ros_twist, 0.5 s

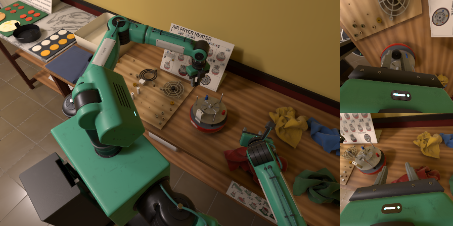R 567 -216 1101, 69 42 -59, 52 -85 0, 52. L 620 164 1063, 0 0 -100, 96 -26 0, 26. Base. Camera -10 -323 1887, 40 43 -81, 74 -67 1

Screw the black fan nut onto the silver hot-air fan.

right_twist: {linear: {x: 0.000, y: -0.002, z: 0.000}, angular: {x: 0.00, y: 0.00, z: 0.00}}
right_gripper: {position: 0.052}
left_twist: {linear: {x: -0.003, y: -0.207, z: -0.025}, angular: {x: 0.00, y: 0.00, z: 0.32}}
left_gripper: {position: 0.000}
cmd_vel: {linear: {x: 0.000, y: 0.000}, angular: {z: 0.000}}
